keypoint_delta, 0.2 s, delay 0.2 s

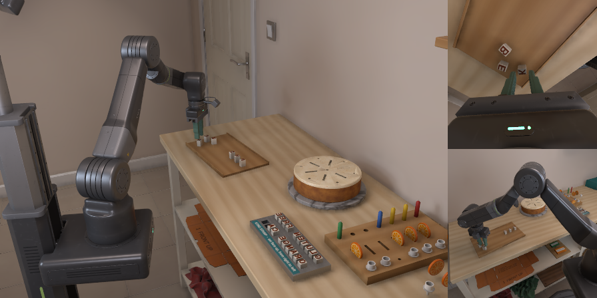R -133 740 1750, 0 100 0, -35 0 -94, 27. Base. Camera 802, -2 42 91, 100 4 0

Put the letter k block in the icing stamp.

R501521500500499500500499500
